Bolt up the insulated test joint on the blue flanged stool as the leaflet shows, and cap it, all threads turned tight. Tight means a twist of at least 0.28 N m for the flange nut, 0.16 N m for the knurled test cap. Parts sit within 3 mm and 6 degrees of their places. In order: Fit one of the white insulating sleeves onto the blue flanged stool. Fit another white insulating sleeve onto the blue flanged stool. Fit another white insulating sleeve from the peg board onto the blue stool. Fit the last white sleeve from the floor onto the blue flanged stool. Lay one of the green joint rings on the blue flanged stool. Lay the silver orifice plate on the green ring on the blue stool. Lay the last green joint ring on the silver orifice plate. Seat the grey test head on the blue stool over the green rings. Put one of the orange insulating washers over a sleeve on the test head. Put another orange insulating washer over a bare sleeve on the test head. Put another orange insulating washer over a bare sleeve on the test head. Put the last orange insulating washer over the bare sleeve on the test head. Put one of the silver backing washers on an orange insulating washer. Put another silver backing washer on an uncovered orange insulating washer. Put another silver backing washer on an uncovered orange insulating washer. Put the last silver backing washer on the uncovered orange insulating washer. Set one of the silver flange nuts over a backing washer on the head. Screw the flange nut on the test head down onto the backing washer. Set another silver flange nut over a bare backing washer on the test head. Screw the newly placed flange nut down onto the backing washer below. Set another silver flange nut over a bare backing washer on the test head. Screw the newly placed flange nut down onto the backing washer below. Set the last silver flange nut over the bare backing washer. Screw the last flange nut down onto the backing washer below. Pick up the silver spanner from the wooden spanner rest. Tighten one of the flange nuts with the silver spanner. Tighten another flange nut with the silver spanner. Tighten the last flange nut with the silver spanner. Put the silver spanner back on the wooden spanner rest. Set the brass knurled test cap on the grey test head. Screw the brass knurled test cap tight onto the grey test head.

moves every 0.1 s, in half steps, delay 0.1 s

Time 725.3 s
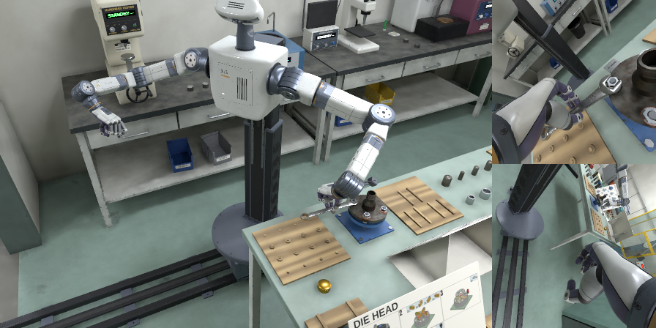C537 R357728595495597476598500481022t516521607i517572608m507544574r490540566l478539560e374697675 L574750508501600499527499404015t516469625i523439625m506440624r490457556l478458551e617684551

L493500514502508501500
L494500513502506501500
hold
hold
L496498513502506501500m499503499
L495498515502510501500
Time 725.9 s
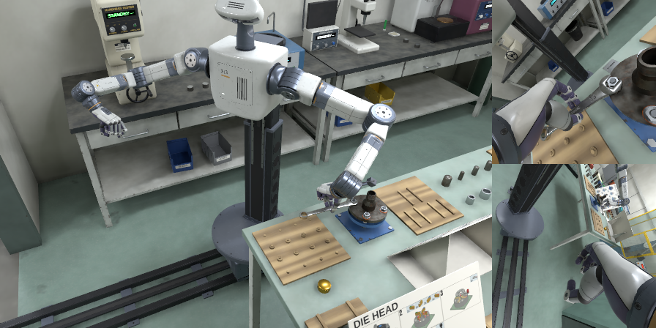C537 R357728595495597476598500481022t516521607i517572608m507544574r490540566l478539560e374697675 L574750509500600499523499403015t516470625i523440625m507440624r490457556l478458551e617683550

L495500515
Lt500474491
hold
hold
L494498513500506500500
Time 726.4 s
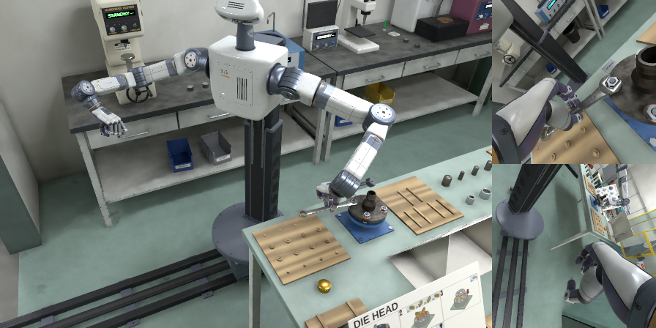C537 R357728595495597476598500481022t516521607i517572608m507544574r490540566l478539560e374697675 L574750510500600500519499402015t515470625i523440625m506440624r490457556l478458551e617683550

L494498517500510500500
Lt499474490
L496500513502504501500
hold
hold
L497500507502496501500
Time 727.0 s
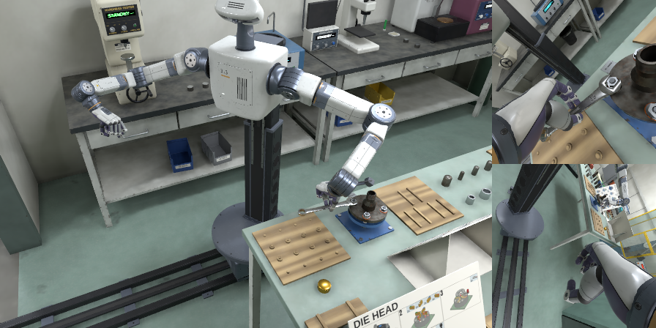C537 R357728595495597476598500481022t516521607i517572608m507544574r490540566l478539560e374697675 L574750511500600499515499401015t515470625i523440625m506441624r490457556l478458551e617683550

L496500503502492501500i499506498
L499500497502484501500e499498497
L500500491502482501500
L498500490500484500500t500474490i499508497
L494498490t501476491m500506498
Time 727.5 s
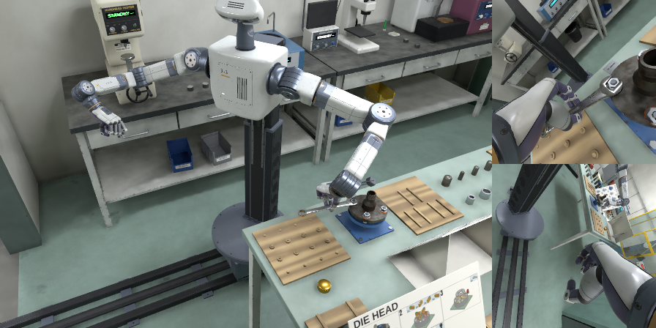C537 R357728595495597475598500481022t516521607i517572608m507544574r490540566l478539560e374697675 L574750510500600500523500403015t514468624i523438625m506438625r490457556l478458551e617683550

L492498489499494502500
L490498489499496502500t501478492i498511497m500509497
hold
L493498497
hold
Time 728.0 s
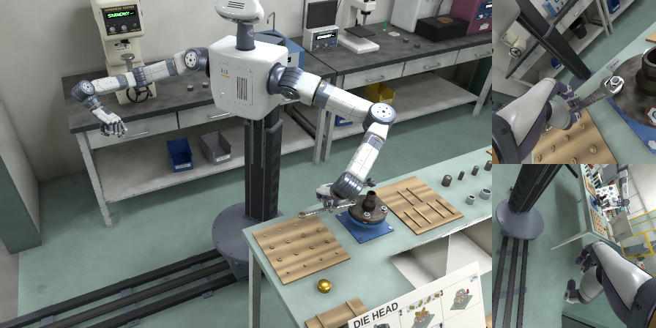C537 R357728595495597475598500481022t516521607i517572608m507544574r490540566l478539560e374697675 L573750508500600500528500404014t514466624i524437626m507436626r490457556l478458551e616682549

hold
hold
L500498500
L503498504
L505498504
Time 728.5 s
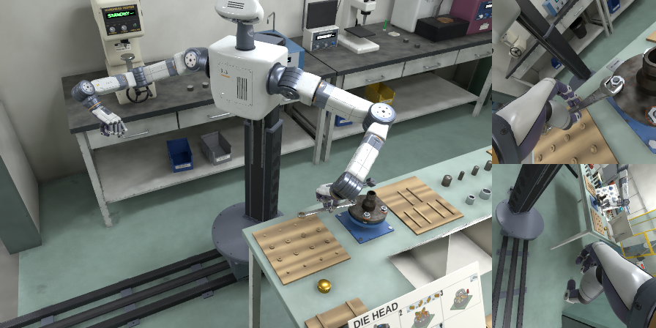C537 R357728595495597475598500480022t516521607i517572608m507544574r490540566l478539560e374697675 L573750508500600500528500404014t514466624i523437626m507436626r490457556l478458551e616682549

L505500507500502500500
L506500505
Lt504478492i499511496m499510496
hold
hold
L505500498501496498500
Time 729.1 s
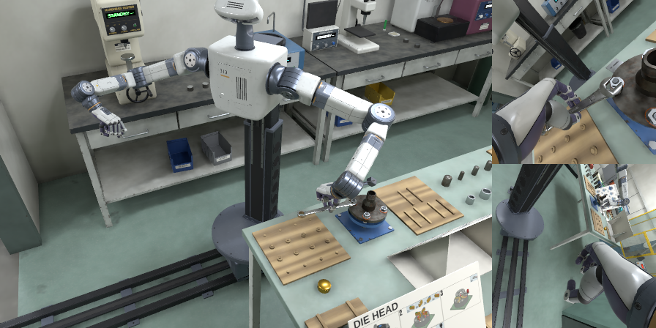C537 R356728595495597475598500480022t516521607i517572608m507544574r490540566l478539560e374697675 L573750509500600500527500404014t513467624i523438625m506437626r490457556l478458551e616683550

L506500496501492498500
L505500494500492500500
L500500491500494500500
L496500489500496500500
L494498488498496499500
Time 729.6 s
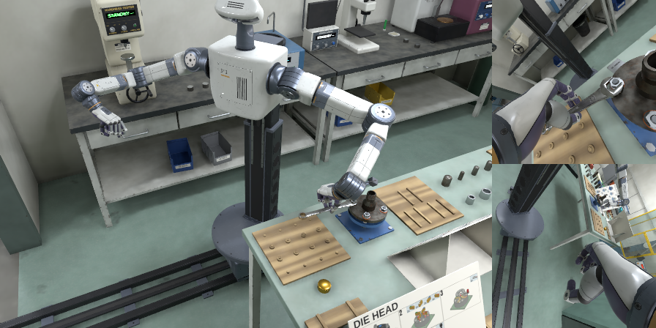C537 R357728595495597475598500481022t516521607i517572608m507544574r490540566l478539560e374697675 L574750507500600501533500405014t514466624i524437625m506437626r490457556l478458551e616683549

hold
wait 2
L495498496
L495498497499502502500
L494498499499504502500
L494498499498506499500t504479492i498512496m499511495
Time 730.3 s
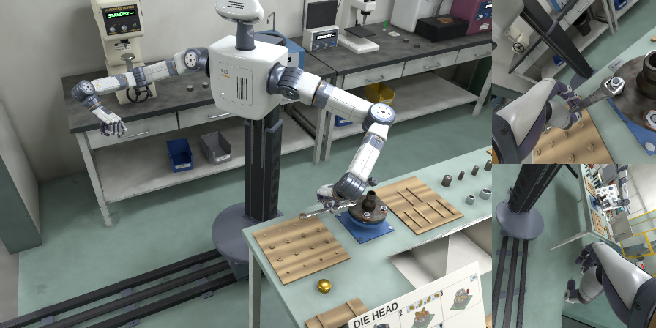C537 R357728595495597475598500481022t516521607i517572608m507544574r490540566l478539560e374697675 L574750507500600500533500406014t515466624i524437625m506436626r490457556l478458551e616683549

L493498501498506499500
L493498501
L493498501499502502500
hold
hold
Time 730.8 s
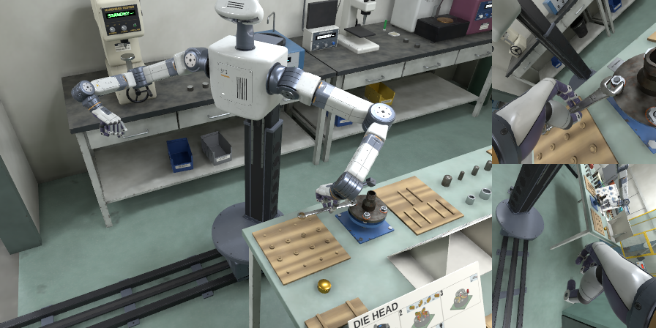C537 R356728595495597475598500480022t516521607i517572608m507544574r490540566l478539560e374697675 L573750508500600500529500404014t515466624i524437625m506437625r490457556l478458551e616682549

L498498499500500500500
hold
hold
L494500495
L489500490
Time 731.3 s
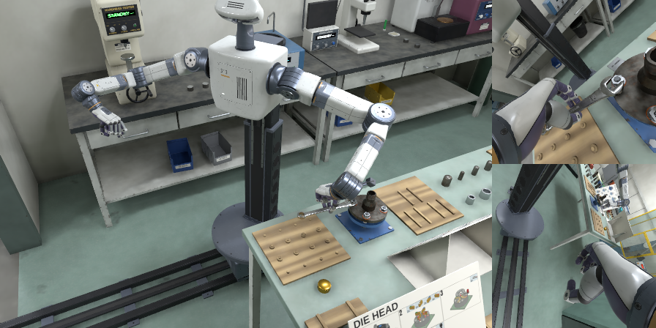C537 R357728595495597475598500481022t516521607i517572608m507544574r490540566l478539560e374697675 L572750507500600500529500404014t515466624i524437625m506437625r490457556l478458551e616682548

L485498490500502500500
L483498494500506500500e494472480
Le496476485
hold
hold
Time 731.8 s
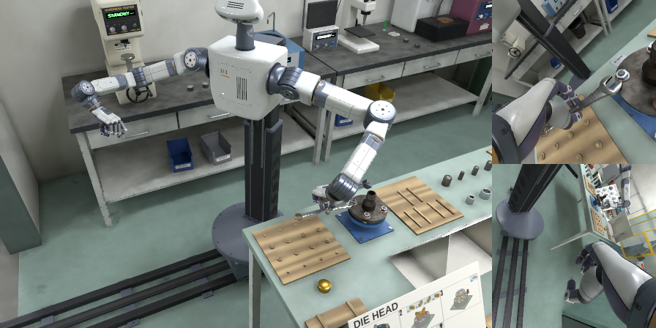C537 R356728595495597475598500481022t516521607i517572608m507544574r490540566l478539560e374697675 L569750506500600500526500403014t515466624i524437625m506437625r490457556l478458551e614677544

hold
hold
hold
hold
L505498504
L512498508500502500500
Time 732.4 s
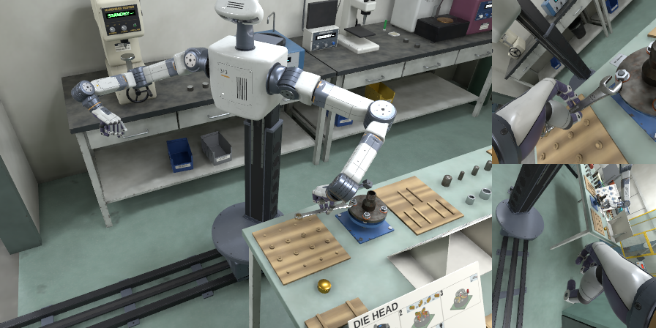C537 R356728595495597475598500480022t516521607i517572608m507544574r490540566l478539560e374697675 L569750506500600500526500403014t515466624i524437625m506437625r490457556l478458551e614677544

L514500509
L513500506
L507498503
L505498503
hold
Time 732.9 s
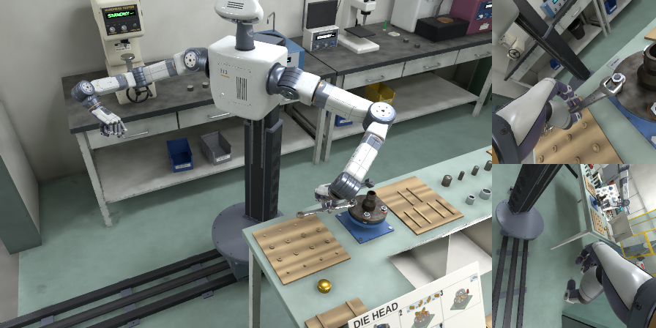C537 R356728595495597475598500480022t516521607i517572608m507544574r490540566l478539560e374697675 L572750507500600500525500403014t515466624i524437625m506437625r490457556l478458551e616680547

L502500501
hold
L502500501
L505498504
L510498507
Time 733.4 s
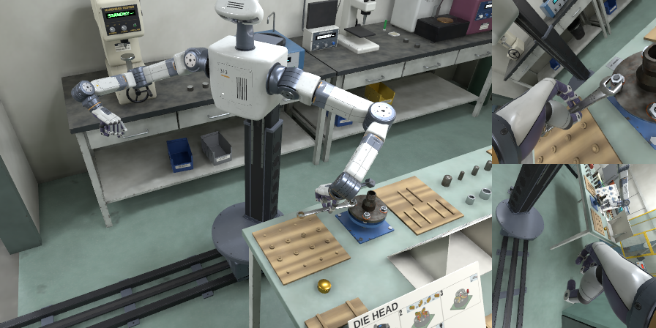C537 R356728595495597475598500480022t516521607i517572608m507544574r490540566l478539560e374697675 L572750508500600500525500403014t515466624i524437625m506437625r490457556l478458551e616681548

L512500508
L511500505
hold
hold
hold
